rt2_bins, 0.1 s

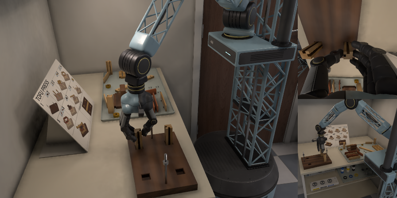R 672 470 101, 2 -1 -100, 100 -3 2, 22, tips 0 -22 176, 30 20 178, 0 24 178, -30 20 178. Camera 752 1290 687, -13 -87 -48, -98 18 -4

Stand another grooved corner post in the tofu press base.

0 128 128 128 128 128 128 218 128 126 128 128 128 128 128 131 129 128 128 128
